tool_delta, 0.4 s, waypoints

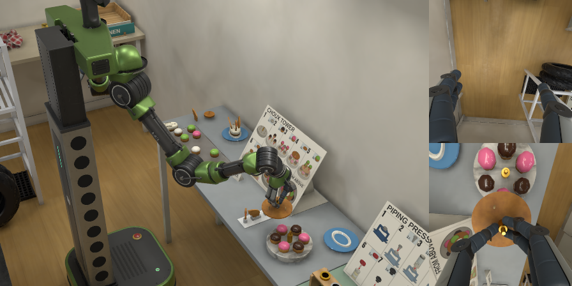R 225 1298 1556, -1 100 1, -79 0 -61, 3, tips 0 -10 145, 12 11 147, -12 10 146. L -699 1387 2668, 0 100 0, -88 0 -48, 126, tips 0 75 145, 12 -74 147, -12 -74 147. Base. Camera 1444, 0 55 83, 100 1 0

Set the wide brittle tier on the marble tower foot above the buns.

R588516504500501495497t500506497i500493497m500495498 L500500500500500500500 B500500500
